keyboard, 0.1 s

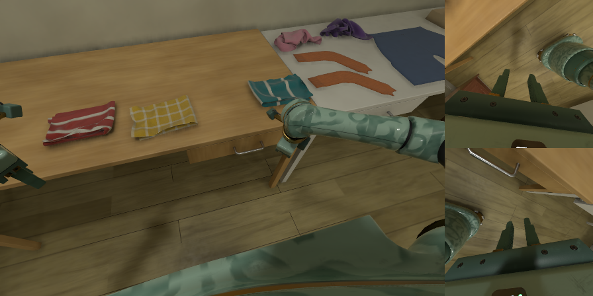R 221 544 365, 17 96 23, 57 -28 77, 23. L -433 402 189, -1 100 0, 86 0 -50, 39. Base. Head -15 56. Camera 1394, 0 83 56, 100 0 0

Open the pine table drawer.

R> a7 f5 w2 i1 q3
